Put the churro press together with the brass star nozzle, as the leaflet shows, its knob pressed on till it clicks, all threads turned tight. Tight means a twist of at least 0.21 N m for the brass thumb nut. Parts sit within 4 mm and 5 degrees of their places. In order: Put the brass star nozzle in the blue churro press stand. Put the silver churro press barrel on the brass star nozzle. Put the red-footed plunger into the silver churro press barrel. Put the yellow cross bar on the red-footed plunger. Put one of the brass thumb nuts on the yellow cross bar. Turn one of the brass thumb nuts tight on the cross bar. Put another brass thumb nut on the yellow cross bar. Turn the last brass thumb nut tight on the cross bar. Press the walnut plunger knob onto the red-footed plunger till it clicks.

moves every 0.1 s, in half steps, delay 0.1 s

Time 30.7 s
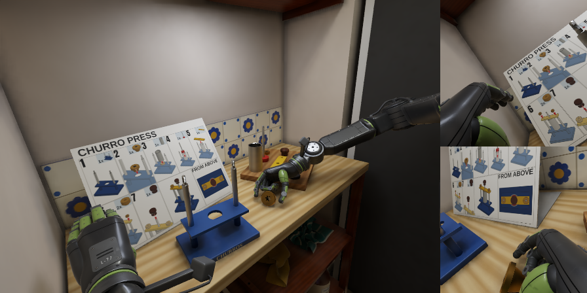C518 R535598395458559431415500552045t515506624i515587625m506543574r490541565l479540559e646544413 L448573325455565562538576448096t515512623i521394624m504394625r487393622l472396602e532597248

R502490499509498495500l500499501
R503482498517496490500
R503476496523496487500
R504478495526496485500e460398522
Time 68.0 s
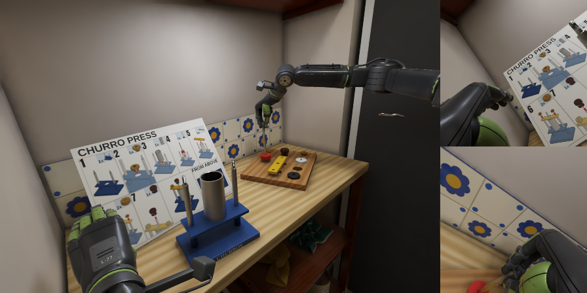C518 R546555465500600500451500587000t515537624i524552626m506549624r490542556l478540551e630515419 L448573325455565562538576448096t515512623i521394624m504394625r487393622l472396602e532597248

R441452428e459470496
R438450422e449470494
R438450422e445472492
R439450424e443472488
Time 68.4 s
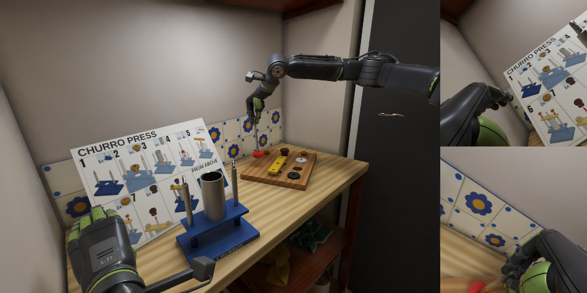C518 R534546451500600500451500587000t514537624i524552626m506549624r489543556l478541551e622509418 L448573325455565562538576448096t515512623i521394624m504394625r487393622l472396602e532597248

R441452423t504509497i497491496l500501500e441472485
R444452421500498500500e439470481
R446450420e442466478
R451452417
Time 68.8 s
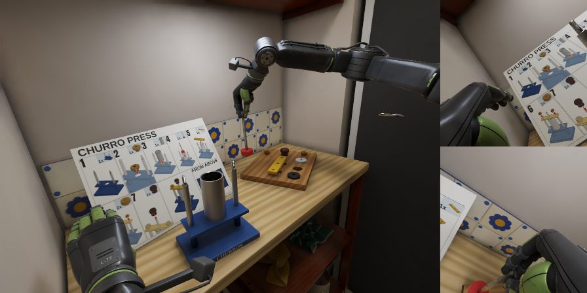C518 R521536435500600500451500587000t514537624i524552625m506548624r489543556l478542551e609503415 L448573325455565562538576448096t515512623i521394624m504394625r487393622l472396602e532598248

R457454414
R462456411
R467456408
R472456405
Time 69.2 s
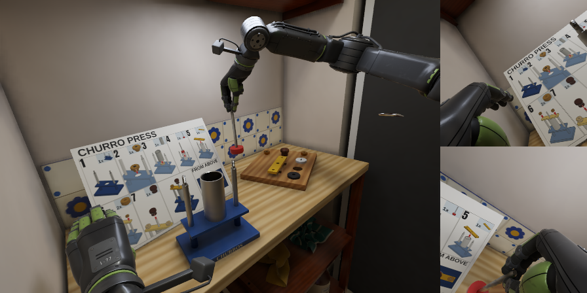C518 R511527417500600500450500587000t514537624i524552625m506548624r489543556l478542551e597496409 L448573325455565562538576448096t515512623i521394624m504394625r487393622l472396602e532597248

R474458404e452464458
R476458404e454462455
R479458404e454466450
R479458404i497490496m500499500e452470447
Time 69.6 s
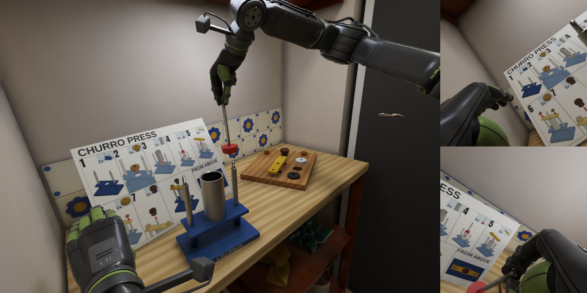C518 R504518396500600501450499587000t514537624i524552625m506548624r489543556l478542551e587489401 L448573325455565562538576448096t515512623i521394624m504394625r487393622l472396602e532597248

R479460404e459460438
R478464403e465454433
R479470404500498500500e464462431
R480488411e468470435
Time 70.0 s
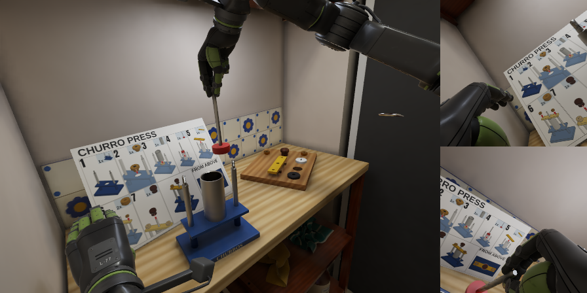C518 R499510375500600500450500587000t514537624i524552626m506548624r489543556l478542551e578480388 L447573325455565562538576448096t515512623i521394624m504394625r487393622l472396602e532598248

R485510424e477472442
R492530452e489482465
R498538480e494498490
R503526496
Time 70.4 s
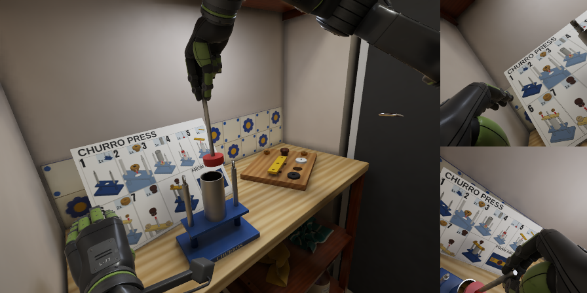C518 R495512359500600501450499586000t514537624i524552626m506548624r489543556l478542551e573475376 L447573324455565562538576448096t515512623i521394624m504394625r487393622l472396602e532597248

hold
hold
R504496500
hold
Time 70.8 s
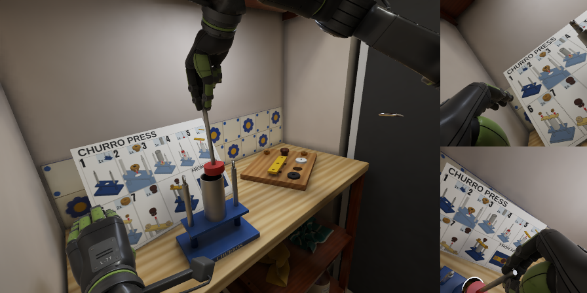C518 R494515358500600500450500586000t514537624i524552626m506548624r489543556l478542551e573475377 L448573325455565562538576448096t515512623i521394624m504394625r487393622l472396602e532597248

R504498500499500503500
R505500502501500506500t505510497
R505502502502500508500
R505502502503500510500
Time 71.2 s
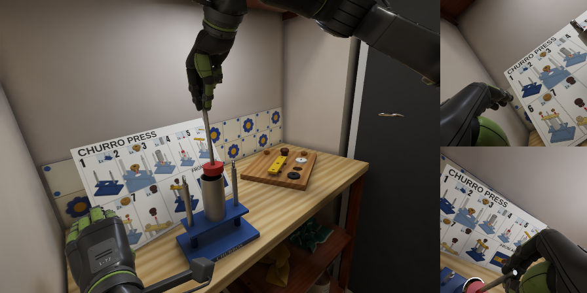C518 R495515358498600501450498586000t515537624i524552626m506548624r489543556l478542551e573475377 L447573325455565562538576448096t515512623i521394624m504394625r487393622l472396602e532597248

R504504500
R503506501
R503508501
R504508500
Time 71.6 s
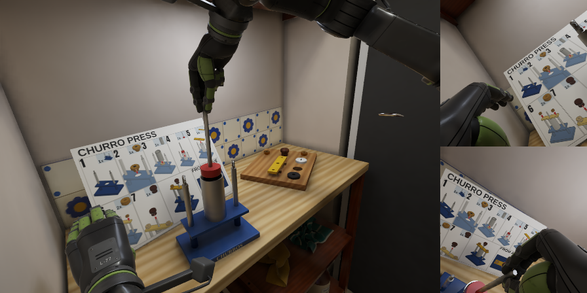C518 R495517359494600502450495586000t515537624i524552626m506548624r489543556l478542551e574476379 L448573325455565562538576448096t515512623i521394624m504394625r487393622l472396602e532597248

R504508500
R503508498
R503508498
R503510498
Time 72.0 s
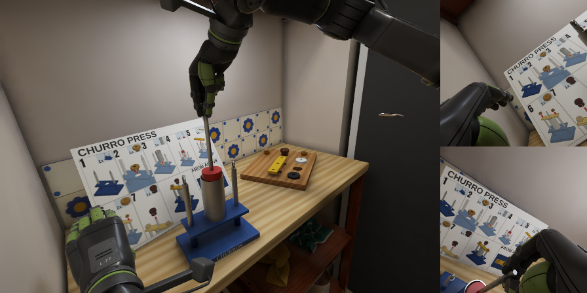C518 R495519359494600502450495586000t515537624i524553626m506548624r489543556l478542551e574476379 L447573325455565562538576448096t515512623i521394624m504394625r487393622l472396602e532597248

R503512501
R503514501
R503510501
Rt503509497i497490496m501500500
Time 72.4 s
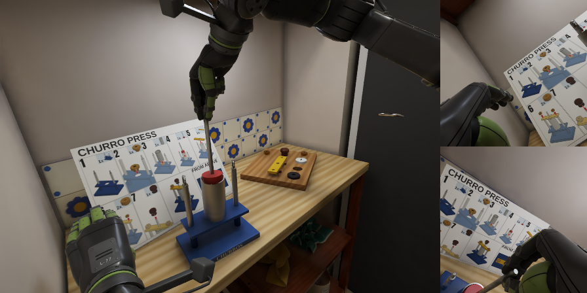C518 R494521359494600502450495586000t516538624i524553626m506548624r489543556l478542551e574477380 L447573325455565562538576448096t515512623i521394624m504394625r487393622l472396602e532597248

hold
R503504498
R503508498
R503528498
R503548498
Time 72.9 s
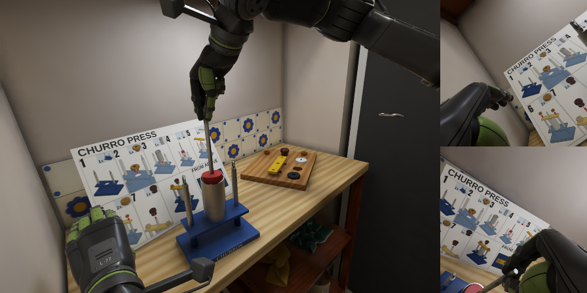C518 R495521359494600502450495586000t516538624i524553626m506548624r489543556l478542551e574477380 L448573325455565562538576448096t515512623i521394624m504394625r487393622l472396602e532597248

R504556500t502508497e485538518
R504560500
R503558501
R503552501
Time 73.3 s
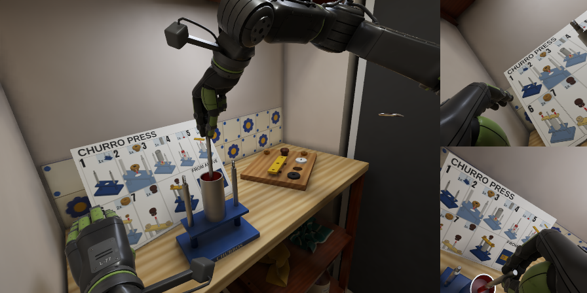C518 R495532359493600502450495586000t516537624i524553626m506548624r489543556l478542551e571484383 L448573325455565562538576448096t515512623i521394624m504394625r487393622l472396602e532597248

R503540498
R503530498e491526508
R504522500e491530509
R504520500e493528508
